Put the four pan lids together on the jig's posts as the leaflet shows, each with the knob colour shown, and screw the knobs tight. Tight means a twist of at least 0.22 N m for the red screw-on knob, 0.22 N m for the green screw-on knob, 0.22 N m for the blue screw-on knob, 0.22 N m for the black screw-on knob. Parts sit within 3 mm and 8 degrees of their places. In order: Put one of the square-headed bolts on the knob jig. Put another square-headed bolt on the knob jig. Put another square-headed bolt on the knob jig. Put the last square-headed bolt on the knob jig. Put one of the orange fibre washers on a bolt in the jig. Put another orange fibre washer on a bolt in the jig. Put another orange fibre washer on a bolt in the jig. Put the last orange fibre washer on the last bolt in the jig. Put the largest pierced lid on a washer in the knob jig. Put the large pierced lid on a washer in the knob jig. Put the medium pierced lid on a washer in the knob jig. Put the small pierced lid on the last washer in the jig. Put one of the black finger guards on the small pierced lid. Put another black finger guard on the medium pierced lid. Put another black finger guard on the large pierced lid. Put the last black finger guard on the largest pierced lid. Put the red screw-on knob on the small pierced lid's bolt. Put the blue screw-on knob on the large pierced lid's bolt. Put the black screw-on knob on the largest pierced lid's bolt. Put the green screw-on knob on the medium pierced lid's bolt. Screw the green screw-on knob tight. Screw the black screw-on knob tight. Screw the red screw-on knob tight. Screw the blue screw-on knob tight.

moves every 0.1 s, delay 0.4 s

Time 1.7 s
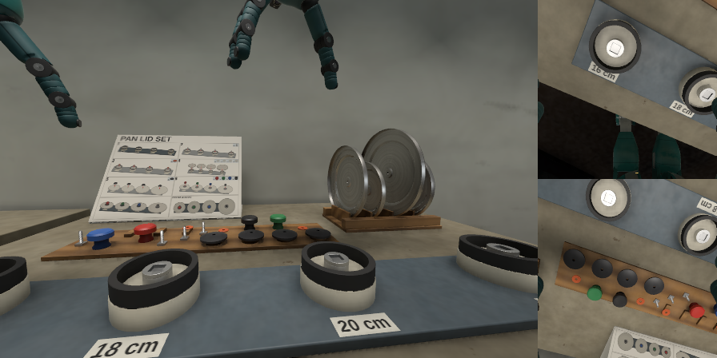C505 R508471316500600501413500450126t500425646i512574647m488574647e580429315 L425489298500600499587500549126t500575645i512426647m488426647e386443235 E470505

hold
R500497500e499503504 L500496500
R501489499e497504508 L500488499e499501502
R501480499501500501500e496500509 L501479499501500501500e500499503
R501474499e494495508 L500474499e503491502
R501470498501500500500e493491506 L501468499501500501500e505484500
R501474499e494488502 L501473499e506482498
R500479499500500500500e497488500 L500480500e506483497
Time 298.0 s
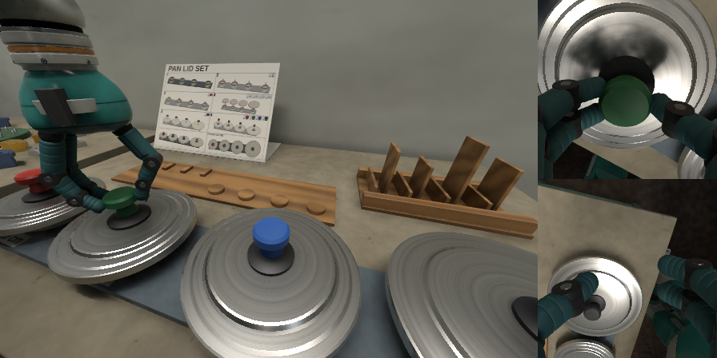C529 R603490242501600499499499400045t500469646i512531647m488531646e624441171 L450538302500600500599500517031t500524645i512476646m488476646e379462285 E519529

R465539518501482500500 L499501500500552501500
R465540518501482501500 L500500500500552501500
R465540517500482501500 L499500500500552500500e500496499
R465539517501482501500 L499500500500552500500
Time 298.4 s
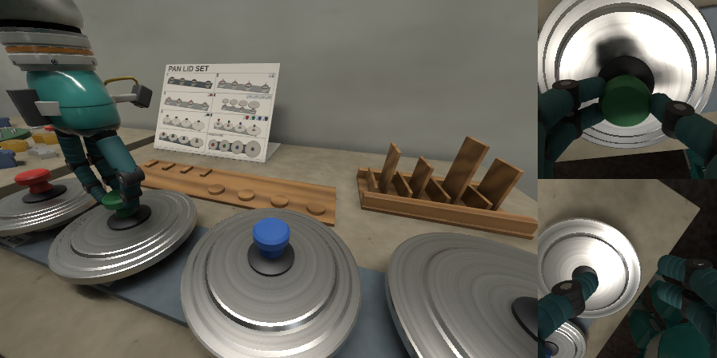C529 R587499250500600499528499404045t500469646i512531647m488531646e623432184 L450538302501600500581500442031t500524645i512476646m488476646e379462285 E519529

R465538517501482501500e483502554 L499500500500552500500
R468536516501483501500e480507552 L499501500500552501500
R476527512501487500500e485508538 L499500500500552501500
R485516508501492500500e490507523 L500500500499552501500
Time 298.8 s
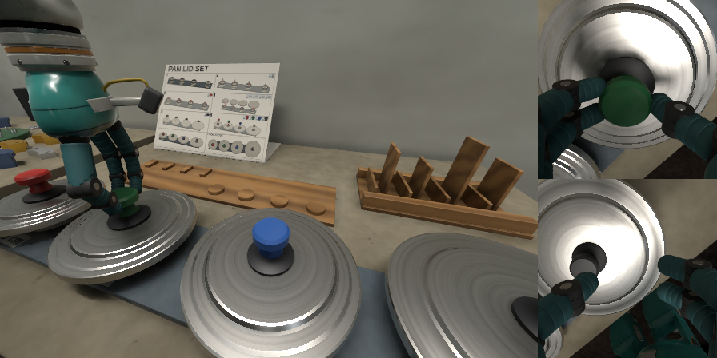C529 R571516258501600499553499415045t500469646i512531647m488531646e619428206 L450538302500600500516500401031t500524645i512476646m488476646e379462285 E519529

R493507504e495503510 L500500500500552501500
L500501500500549500500
L499501500500530500500
hold
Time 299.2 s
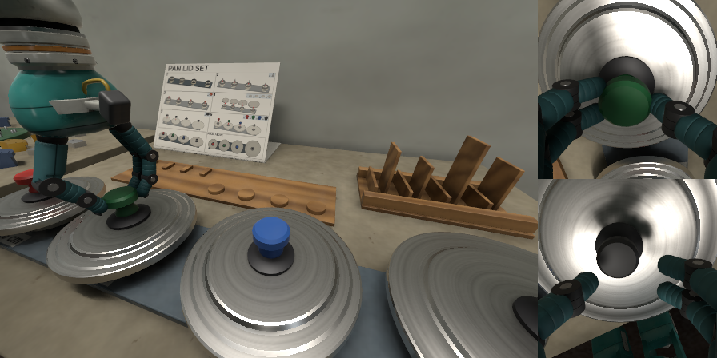C529 R559529264501600499571499429045t500469646i512531647m488531646e611430228 L449538302500600500442500419031t500524645i512476646m488476646e379461285 E519529

Lt500479493i500518494m500519494
L500500500
Lt500484495i500514496m500514496
R501500502 Lt500494498i500505499m500505499
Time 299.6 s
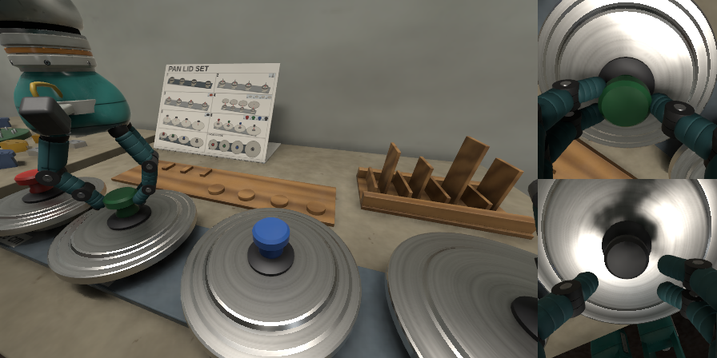C529 R558531265500600500572500430045t500469646i512531647m488531646e610431231 L449538302500600500407500462031t500524645i512476646m488476646e379461285 E519529

R502502504 L500501500500494500500t500501500i500499500m500499500
R502509504 L500501500500475500500t500502500i500498500m500498500
R502515503 L500501500500456500500t500503500i500497500m500497500
R501515502 L500501500500447500500i500497500m500497500e501499501
R500512501 L500500499500445499500
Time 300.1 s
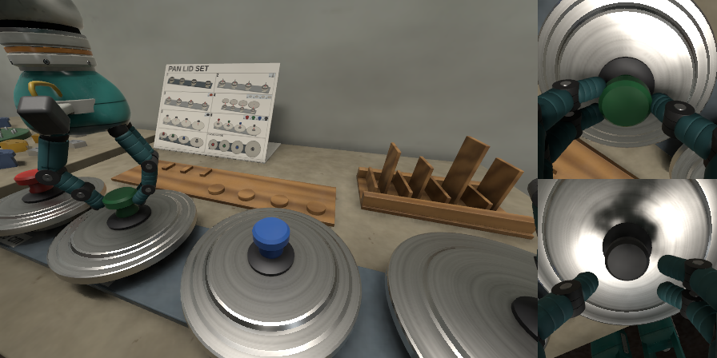C529 R559531265500600500572500430045t500469646i512531647m488531646e610431231 L449538302500600500408500461032t500525645i512476646m488476646e379461285 E519529

R500507500 L501499499500446499500
L501500499500446499500t500501500i500499500
L501500500500446500500t500502500m500499500
L500500500500446500500i500499500
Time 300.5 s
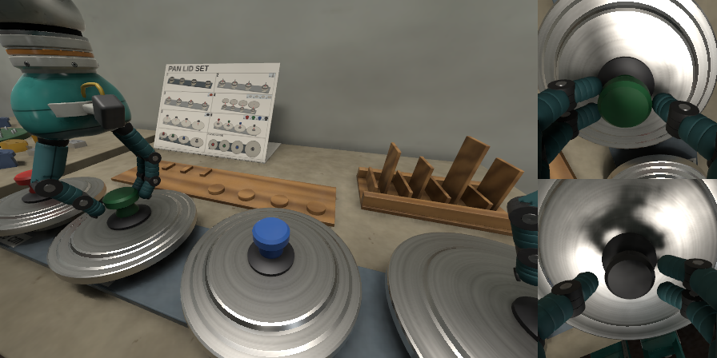C529 R559536266500600500572500430045t500469646i512531647m488531646e610435233 L449538302500600500451500413038t500528645i512473646m488472647e379461285 E519529

L500500501500446499500e501498500
L501500501500446499500
L501500500500445499500
L500500500500445500500
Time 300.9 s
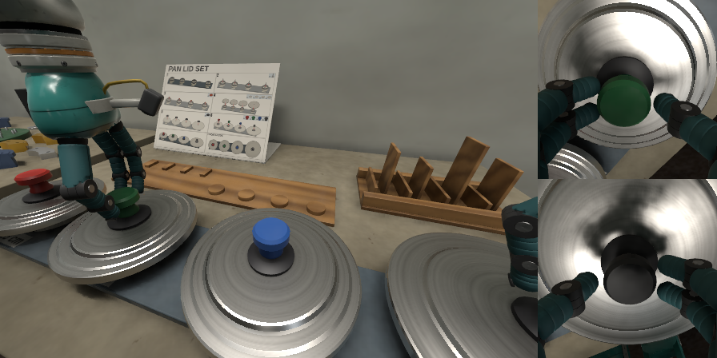C529 R559538266500600500572500430045t500469646i512531647m488531646e610436234 L450538302500600500530500405041t500529645i512472646m488471647e379462285 E519529

L500500501500446500500
L501500501500446499500
L500500500500446499500e501498500
L500500500500446500500
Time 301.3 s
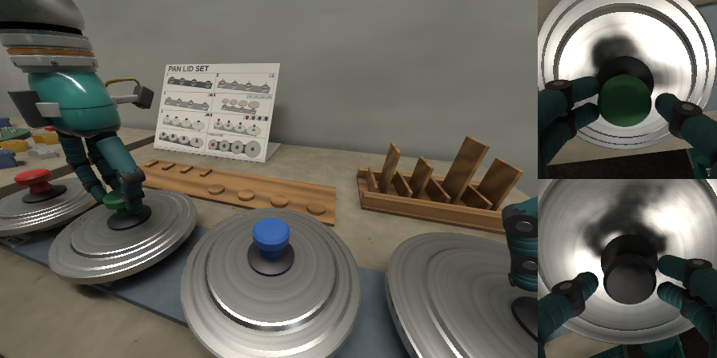C529 R559538266500600500572500430045t500469646i512531647m488531646e610436234 L450538302501600500591500458042t500530645i512471646m488471647e379462285 E519529

L500500501500446500500
L500500501500446500500
L499500501500446500500
L499500500500445499500
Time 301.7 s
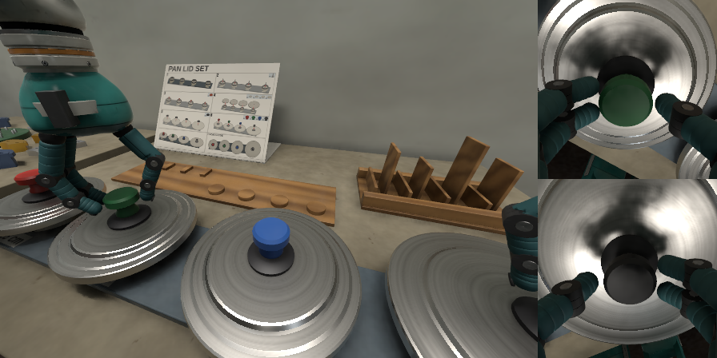C529 R559538266500600500572500430045t500469646i512531647m488531646e610436234 L450538302500600500593500537042t500530645i512471646m488471647e379462285 E519529

L500500500500445499500e500498500
L500500500500446500500
L499500500500446500500
L499500500500446499500
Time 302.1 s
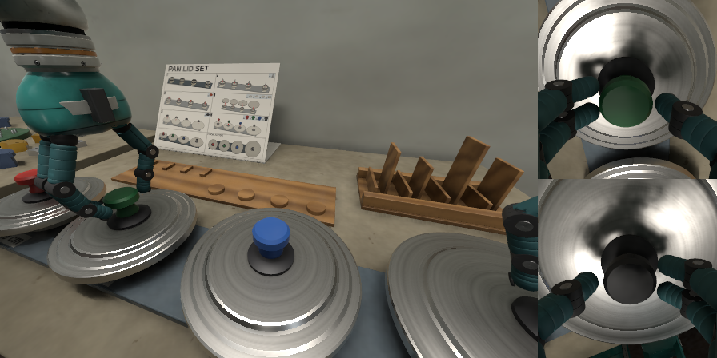C529 R559538266500600500572500430045t500469646i512531647m488531646e610436234 L450538303500600500535500594042t500530645i512471646m488471647e379463285 E519529

L499500500500446499500
L499500500500446500500
L500500500500446500500e500499500
L500500500500449500500
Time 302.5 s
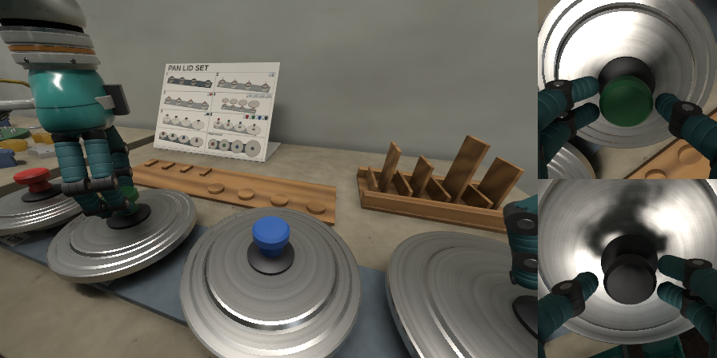C529 R559537266500600500572500430045t500469646i512531647m488531646e610435234 L450538302500600500456500590042t500530645i512471646m488471647e379463285 E519529

L500500500500469500500
L500501499500489500500
hold
hold
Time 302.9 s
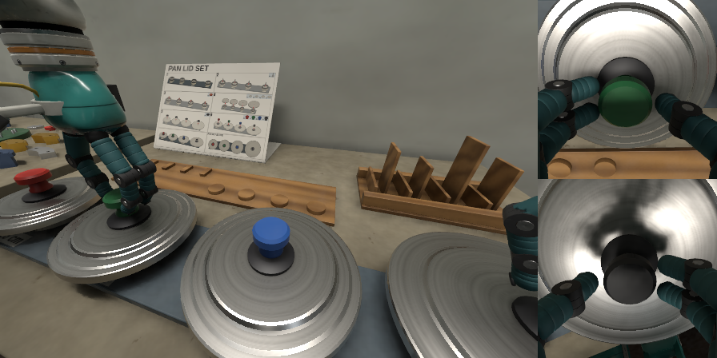C529 R559538266500600500572500430045t500469646i512531647m488531646e610436234 L449538303500600500404500529042t500530645i512471646m488471647e379464285 E519529

Rt500504500i500496500m500496500 Lt500497500i500503500m500504500
R500500500500502500500t500505500i500490500m500490500 L500500500500502500500t500496500i500504500m500505500
R500500500500504500500t500505500i500495500m500490500 L500500500500504500500m500505500
R500500500500505500500t500505500i500495500m500495500 L500500500500505500500t500496500i500504500m500505500
R500500501500507500500t500501500i500499500m500499500 L500500500500507500500t500501500i500504500m500501500
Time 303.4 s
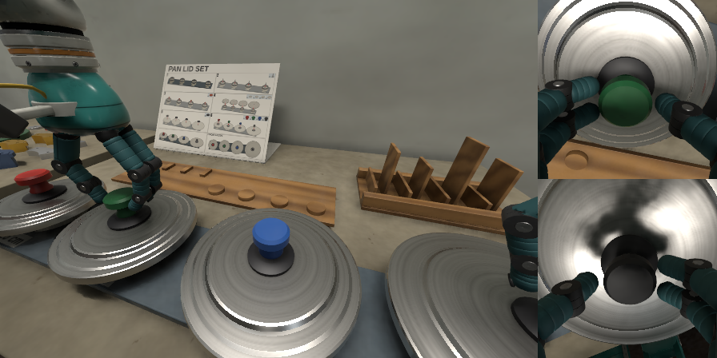C529 R559538266500600500572500430045t500469646i512531647m488531646e610436234 L449538302499600500401499511042t500530645i512471646m488471647e379464285 E519529

R500500501500512500500t500507498i500495499m500496499 L500500500500513500500t500500501i500499500
R500500500500529500500t500512496i500490497m500491497e498498501 L500501500500529500500t500494499i500503500m500505499
R500500500500545500500t500515495i500488496m500487496 L500501501500544500500t500488496i500507498m500508497
R500500500500551500500 L500500501500551500500t500488496i500508498m500509497
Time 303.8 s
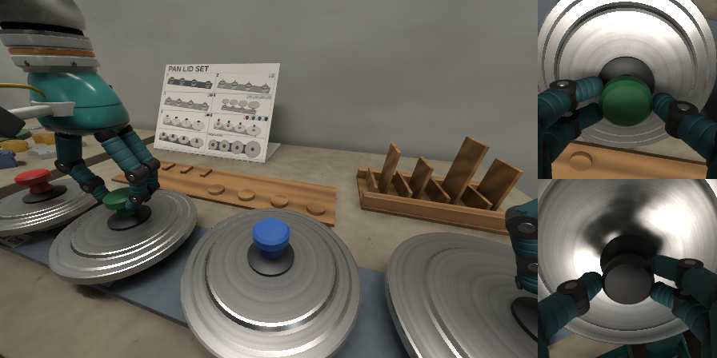C529 R559538266500600500568500427035t500473646i512525647m488524647e610436234 L449538302499600500401499516035t500527645i512474646m488475647e379464285 E519529

R500500500500554500500t500512496i500490497m500489497e499498500 L500500500500553501500t500490497i500508498
R500500500501554500500t500510497i500492498m500491497 L501499500500554501500i500509498m500510498
R500500500500553500500t500511497i500491498m500490497 L501499500500554501500e500496501
R501500500500554500500t500510497i500492498m500491497 L501500500500554500500m500509498
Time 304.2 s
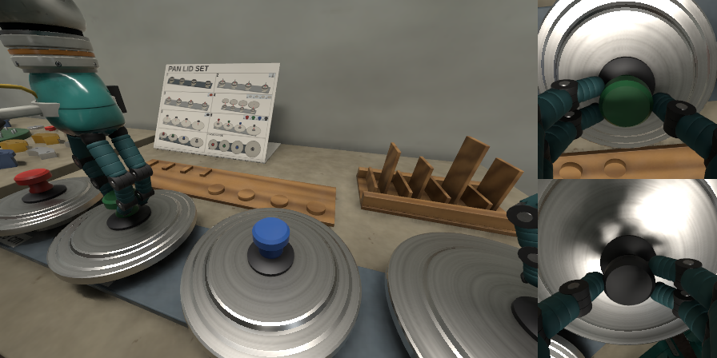C529 R559538266500600500533500406032t500475645i512524646m488524647e610435234 L450538302500600500416500554033t500525645i512475647m488476647e378464285 E519529

R501500500500554500500e497497501 L501500500500553500500i500508498
R500500500500553500500m500491498 L500500500500553501500
R500500500500554500500 L500500500500554501500
R500500500500554500500 L500500500500554500500
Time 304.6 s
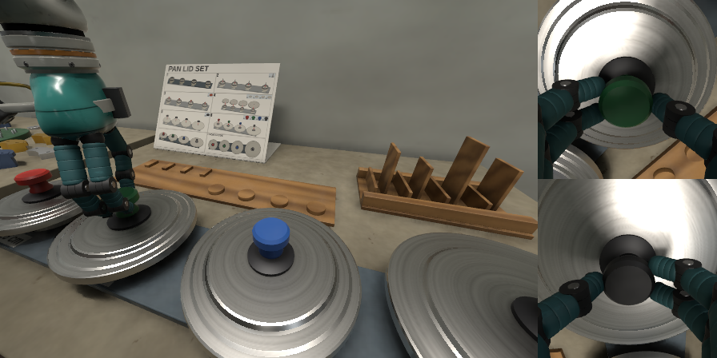C529 R560538266500600500454500411032t500475645i512523646m488524646e610435234 L450538302500600500482500598032t500525645i512476646m488477646e379463285 E519529

R500500500500553500500e498498501 L500500499500553500500
R500500500500553500500 L500500499500553500500t500489497m500509498
R500500500500553500500 L500500499500553501500t500490497e501496501
R500500500500554500500 L500500499500553501500t500489497
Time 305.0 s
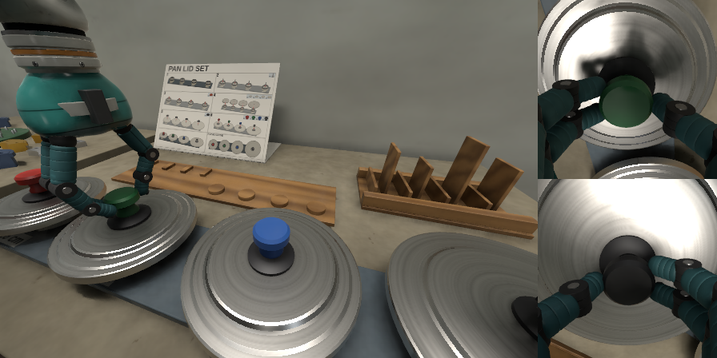C529 R560538266500600500404500472032t500475645i512524646m488524647e609434234 L450538302500600500559500581032t500525645i512476646m488477646e379463285 E519529

R499500500500554500500e498497501 L500500499500553500500t500490497
R499500500500554500500 L500500499500554500500
R499500500500553500500 L500500500500554500500
R500500500500553500500t500512497i500491498m500490497e497497501 L500500500500553500500
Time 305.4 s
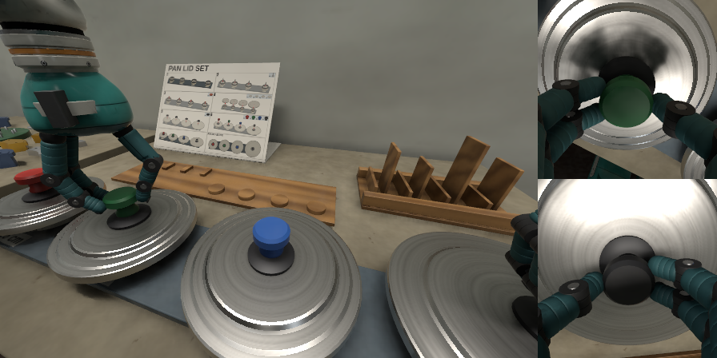C529 R560538266500600500413500550032t500475645i512524646m488524647e609433234 L450538302500600500599500514032t500525645i512476646m488477647e379462285 E519529

R500500500500554500500 L500500500500553500500
R499500500500553499500 L499500500500553500500
R499500500501553500500t500513496m500489496 L499500500500553501500
R500500500501554500500e499498500 L499500500500554501500e501497500
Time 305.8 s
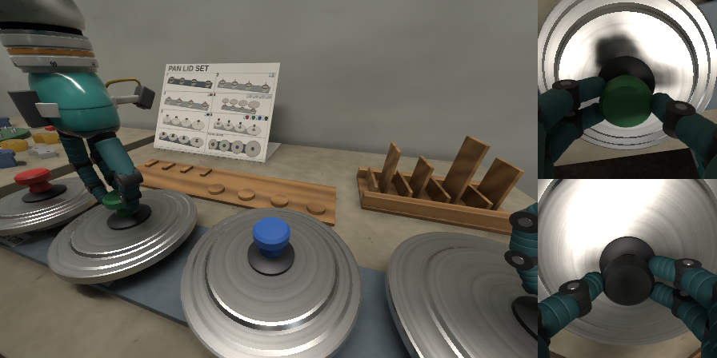C529 R559538266500600499477501597032t500475645i512523646m488524647e609433235 L450538302500600500578500438032t500525645i512476646m488477647e379462285 E519529

R500500500500554500500m500489497 L500500500500553500500
R500500501500554500500 L500500500500553500500t500489497i500509497
R500500501500553500500e496497502 L499500500500554501500t500490498i500508498
R500500500500553500500i500490497 L499500500500554501500
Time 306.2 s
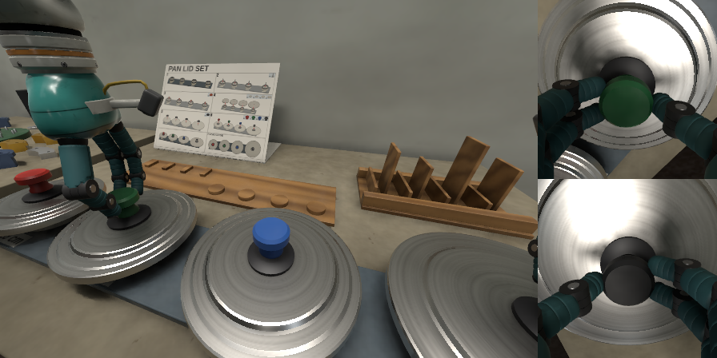C529 R559538266500600500554500584032t500475645i512523646m488524646e608432235 L450539302500600500510500400032t500525645i512476646m488477647e379462285 E519529

R499500500500550499500 L500500500499550501500
R499500500500532500500 L500500500499531500500
L500500500500511500500
R500500500500502500500t500515495i500489497m500487496
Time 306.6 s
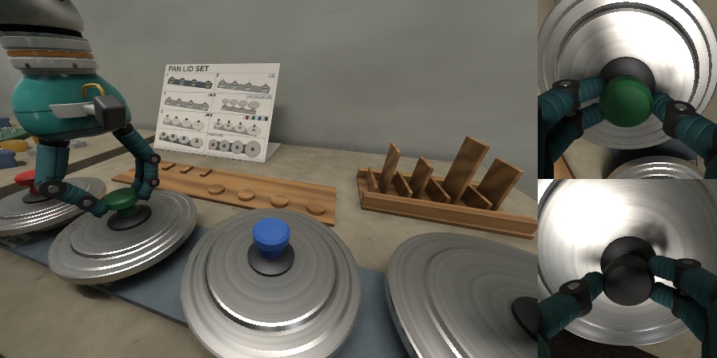C529 R559538266500600500598500519032t500475645i512523646m488524646e607431235 L449539302500600500435500424032t500525645i512476646m488477647e379462285 E519529

Rt500513496i500490497m500488497
Rt500510497i500492498m500491497
Rt500507498i500494498m500493498 Lt500492497i500506498m500507498
R500500500500498500500t500503500i500498500m500498500 L500500500500499500500t500497499i500502499m500502499
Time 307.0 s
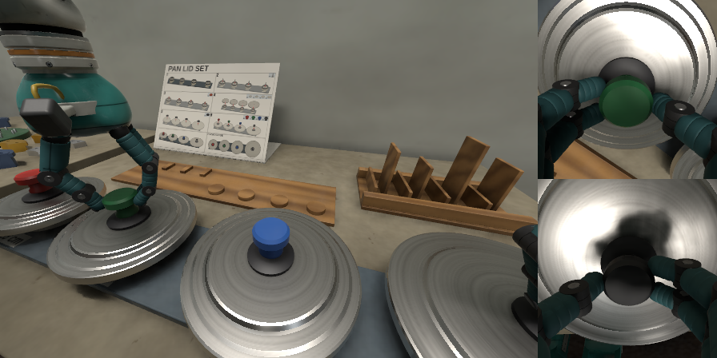C529 R559538266500600500596500471031t500475645i512523646m488524646e607431235 L449539302500600500407500463032t500525646i512476646m488477647e379462285 E519529

R500500500500493500500t500499500i500501500m500501500 L500500500500494500500t500501500i500499500m500499500
R499500500500476500500t500498500i500502500m500502500 L500500500500475500500t500502500i500498500m500498500
R500500500500459500500t500497500i500503500m500503500e500500500 L500500499500456499500t500503500i500497500m500497500e500497499
R500501499500451500500t500497500i500503500m500503500 L500500499500448499500t500504500i500496500m500496500
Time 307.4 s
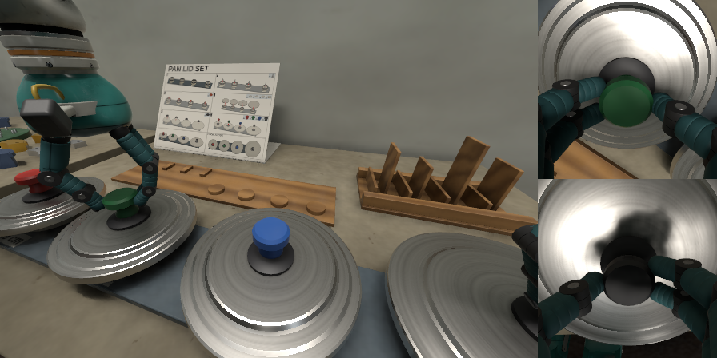C529 R559538266500600500596500471032t500475645i512524646m488524646e607431236 L449539302500600500407500463032t500525646i512476646m488476647e379462285 E519529

R500500499500448500500 L500500500500446500500
R500500499500448500500i500502500m500502500e502501499 L500501500500445500500
R501500500500449501500t500499500i500502500 L501500500500445499500
R501500500499448500500e501501500 L501499500500445499500
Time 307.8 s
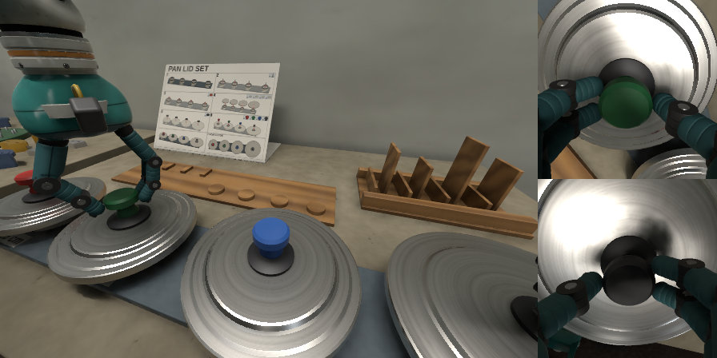C529 R559538266500600500599500514037t500472645i512526647m488527647e607432235 L449539302500600500434500425038t500528646i512473646m488473647e379462285 E519529

R501500500500449500500t500499500 L501499500500446500500
R500500500500449500500e500501500 L500500500500446500500e501498500
R500500500500449500500 L500500500500446500500
R500500500500448500500 L501500500501446499500
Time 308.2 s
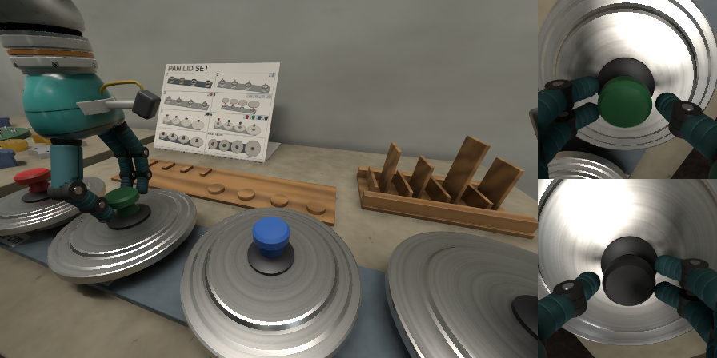C529 R559538266500600500560500580041t500470645i512529647m488529647e608432235 L450538302500600500510499401043t500531646i512471646m488471647e379462285 E519529

R501501500499448500500e502502500 L501502500500446499500
R501499501500449500500 L501500501500446500500
R501500501500449500500e500499500 L500499501500445500500
R501500500500449500500 L500499501500446499500
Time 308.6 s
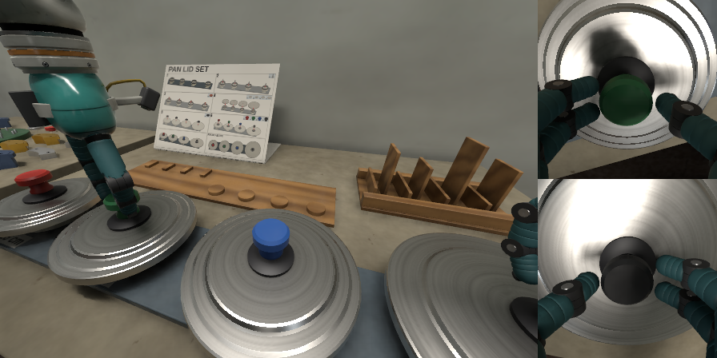C529 R559538266500600500486500599042t500470645i512529647m488529647e608433235 L450539302500600500580500440043t500531646i512471646m488471647e379462285 E519529

R500500500500449500500 L500500500500446499500
R500500500500449500500e500501500 L500500501500446500500e501499501
R500500501499448500500 L500501501500446500500
R500500501499448500500 L499500501500446500500
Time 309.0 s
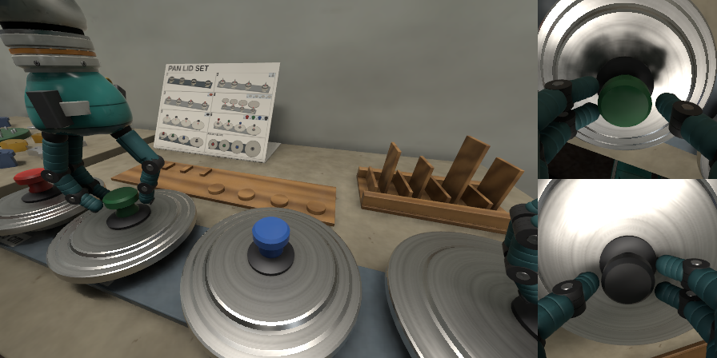C529 R560538266500600500420500560043t500469645i512530647m488529647e609433235 L450538302500600500598500518043t500531646i512471646m488471647e379463285 E519529

R499501500500449500500e501501500 L499500500500446500500
R500500500500448500500 L500500500500445499500
R500500500500448500500e499499500 L500500500500445499500
R500500501500449500500 L499500500500446500500
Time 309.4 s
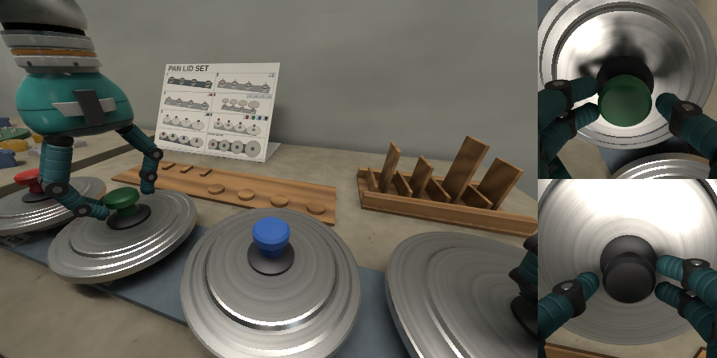C529 R560538266500600500401500487043t500469645i512530647m488529647e609434234 L450538303500600501554499584043t500531646i512471646m488471647e379463285 E519529

R499500501500448500500 L499500500500446500500
R499501500499449500500e501501501 L499501500500446499500e500498500
R500500500500449500500 L499500500500446499500
R499499500500449500500e502501499 L500500499500446499500
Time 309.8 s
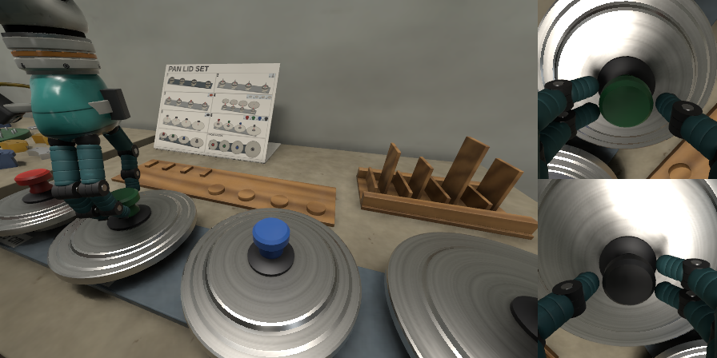C529 R560538266500600500439500421043t500469645i512530647m488529647e609435234 L450539303500600500475500597043t500531646i512471646m488471647e379464285 E519529

R499499500500448501500e500499499 L500499499500449500500
R499500500500449501500 L500500500500469500500
R500500500500452500500 L500501500500489500500
R500500499500470500500
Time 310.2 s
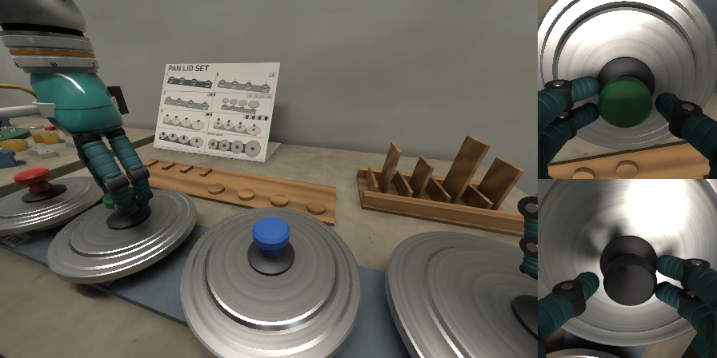C529 R560538266501600500513500401043t500469645i512530647m488529647e610435235 L449538303500600500412500547043t500531646i512471646m488471647e379463285 E519529

R500500500500489500500
hold
R500500500
Rt500504500i500495500m500495500 Lt500495500i500504500m500504500
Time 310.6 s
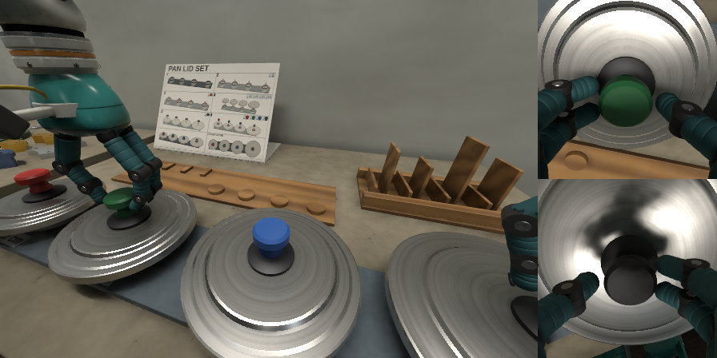C529 R559538266500600500575500433043t500469645i512530647m488529647e610436234 L449539302500600500401500511043t500531646i512471646m488471647e379464285 E519529

R500500500500501500500t500505500 L500500500500501500500i500505500m500505500
R500500500500503500500t500505500i500495500m500495500 L500500500500502500500t500495500m500505500
R500500500500504500500t500505500i500495500m500499500 L500500500500503500500t500495500i500505500m500505500
R500500500500505500500t500501500i500499500m500499500e498497501 L500500500500505500500t500499500i500505500m500501500
R500500500500507500500t500506498i500495498m500494498 L500500500500508500500t500494498i500503499m500504499
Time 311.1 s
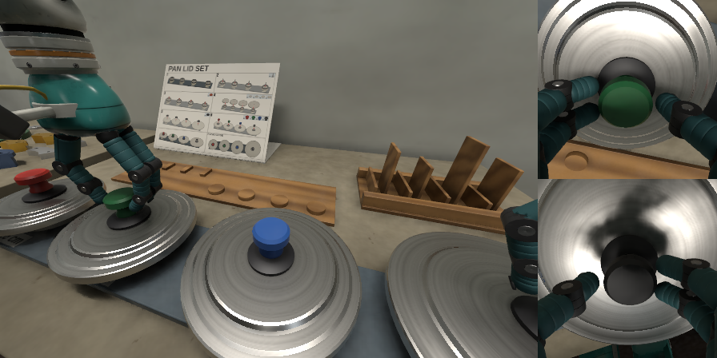C529 R559538266500600500577500437042t500470645i512529647m488528647e610436234 L449539302500600500401500511042t500530646i512471646m488471647e379464285 E519529

R500500500500513500500t500511496i500491497m500489497 L500500500500513500500t500488496i500507498m500509497
R500500500500529500500t500515495i500488496m500487496 L500500501500528500500t500483494i500510496m500512496
R500500501500545500500e498499501 L500500501500544500500i500511497
R500500501500552500500i500488497m500487497 L500499500500552501500i500512497m500512497
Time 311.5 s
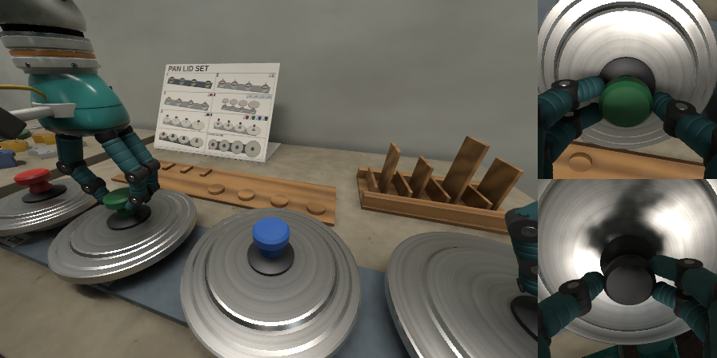C529 R559538266500600500574500432034t500474646i512525647m488526647e610435234 L449538302500600500401500516034t500526646i512475647m488475647e379464285 E519529

R500500500500553500500t500514495 L500499500500553501500i500511497
R500500500500553500500e498499501 L501500500500553500500
R500500500500553499500 L501500500500553500500
R500500500500553499500 L501500500500553501500e502496502
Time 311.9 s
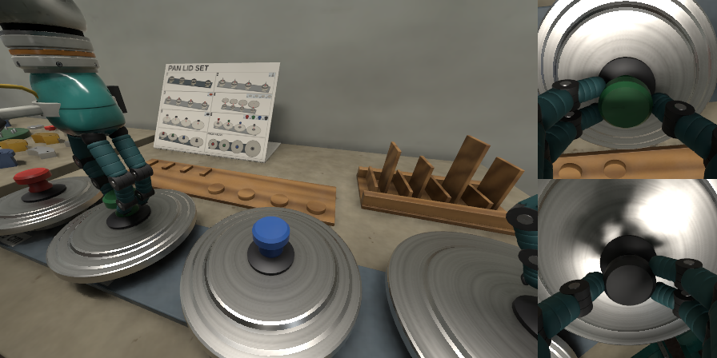C529 R559538266500600500539500408031t500475645i512524646m488525646e610435234 L450539303500600500416500555032t500525645i512476646m488476646e378464285 E519529

R501500500500553500500 L501500500500553501500
R501500500500553500500e499498500 L501499500500553500500
R500500500500554500500 L500499499500554500500
R500500500500553500500 L500500499500553501500
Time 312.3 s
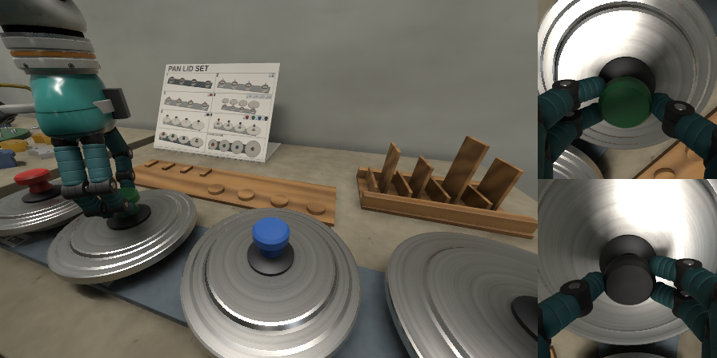C529 R560538266500600500461500408031t500476645i512524646m488524647e609435235 L450539303500600500482500598032t500525645i512476646m488476647e379464285 E519529

R500500500501554500500e500498499 L500500500500553501500
R500500500500554499500 L500500500500553500500
R500500500500553500500e497497501 L500500499500554500500
R500500500500553500500 L500500499500553500500
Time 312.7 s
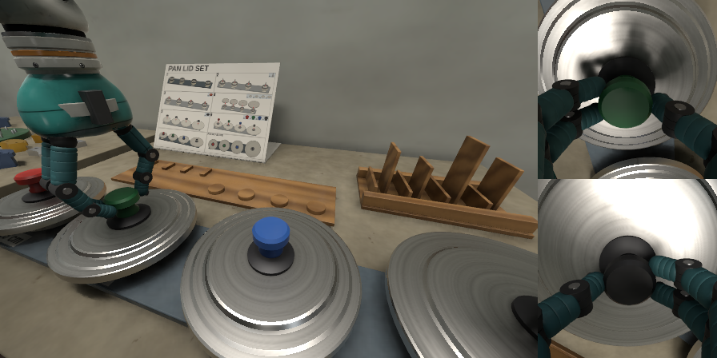C529 R560538266500600500407500465031t500475645i512524646m488524647e609434235 L450539302500600500558500581032t500525645i512476646m488476647e379463285 E519529

R499500500500553500500 L500500499500553500500
R499500500500554500500 L500500499500553500500
R499500499500554500500e498497501 L500500499500553501500e501496501
R499500500501554500500 L500500500500554501500
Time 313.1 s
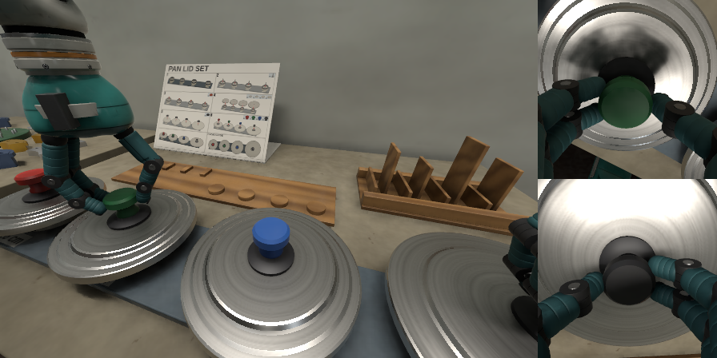C529 R560538266500600500410500544031t500475645i512523646m488524647e609434235 L450539302500600500599500514032t500525645i512476646m488476647e379463285 E519529

R500500500501553500500 L499500500500554500500
R500500500500553500500e499498500 L499500500500553500500
R499500500500553500500 L499500500500553500500
R499500501500554500500 L499500500500554500500
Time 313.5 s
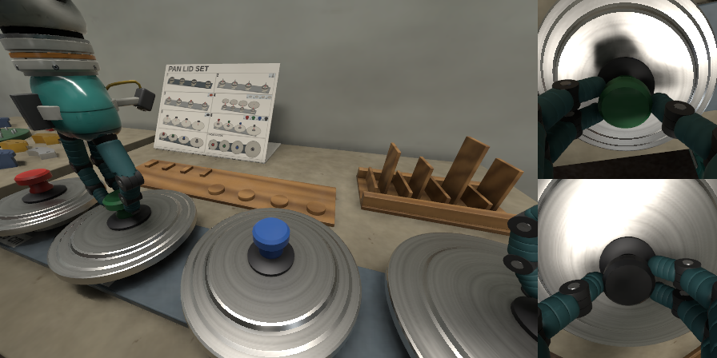C529 R560538266500600499470501595031t500475645i512523646m488524647e608433235 L450539302500600500579500438032t500524645i512476646m488476647e379462285 E519529

R499500501500553500500e497498502 L499500500500553501500
R500500501500554500500 L500500500500553501500
R500500500500554500500 L500500500500553501500
R500500500500554500500e498498501 L500500501500553500500e501497500
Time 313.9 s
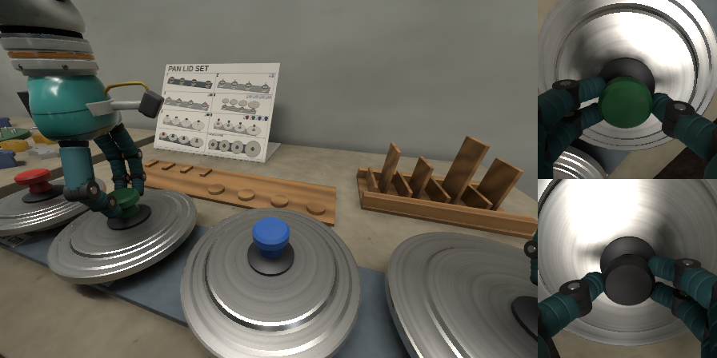C529 R559538266500600500548500588031t500475645i512523646m488524647e608433235 L450539302500600500509500400032t500524645i512476646m488476647e379462285 E519529

R499500501500549500500 L500500501499550500500
R499500501500531500500 L499500500500532501500
L500500500
hold
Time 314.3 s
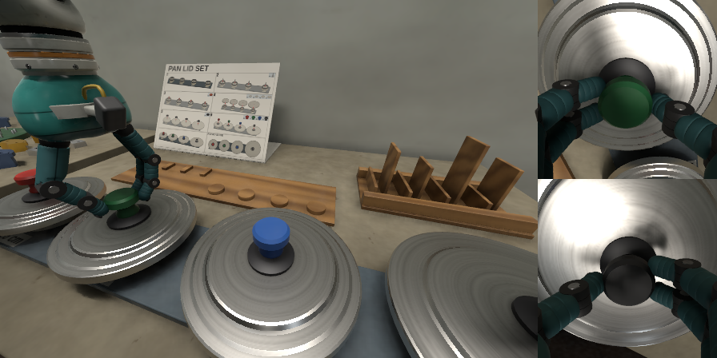C529 R559538266500600500597500525031t500475645i512523646m488524647e607432235 L450539302500600500435500424032t500524645i512476646m488476647e379462285 E519529

R500500500500500500500
hold
Rt500511497i500492498m500491497 Lt500489497i500509498m500510498
R499500500501498500500t500504499i500497499m500497499 L500500500499499500500t500496499i500503499m500503499
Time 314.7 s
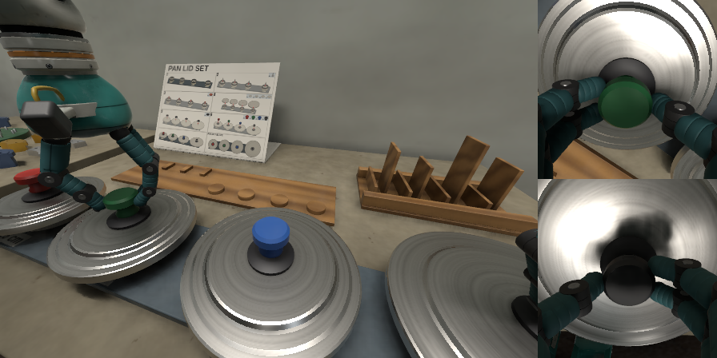C529 R559538266500600500598500478031t500475645i512523646m488524647e607431236 L449539302500600500407500463032t500525645i512476646m488476647e379461285 E519529

R499500500501493500500t500499500i500501500m500501500 L500500500499494500500t500501500i500499500m500499500
R500500500500475500500t500498500i500502500m500502500 L500500500500475499500t500502500i500498500m500498500
R500500500499456500500t500497500i500503500m500503500e501501500 L500500499501456499500t500503500i500497500m500497500
R500500500500448500500t500496500i500503500m500503500 L500500499500448500500t500503500i500496500m500497500
R500501499500446500500m500503500e502501499 L500500500500446500500m500497500
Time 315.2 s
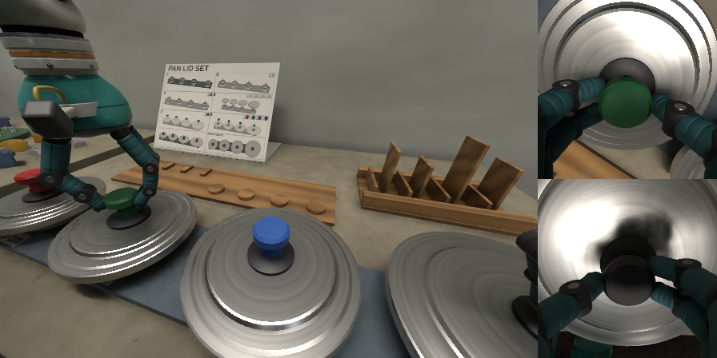C529 R559538266500600500598500479032t500475645i512524647m488524647e607431236 L449539302500600500407500462032t500525645i512476646m488476647e379461285 E519529

R501501499499446500500t500499500i500502500 L500500500500446499500i500498500
R501500500500445500500t500499500e501501499 L501500500500446499500t500501500
R501500500500445501500i500501500 L501500499500445500500t500501500
R500500500500446500500i500501500e501500499 L501500500500446500500e501498501
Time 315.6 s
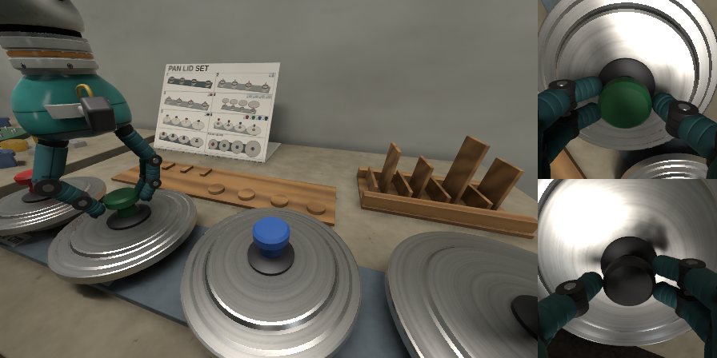C529 R559538266500600500594500534038t500472645i512527647m488527647e607432236 L450539302500600500442500419038t500528645i512473647m488472647e379462285 E519529

R500500500500446500500 L501500500500446499500
R500500500499445500500 L500500501500446499500
R501501500499445500500e500501501 L500501500500446500500
R501500500500446500500 L501500500500446500500
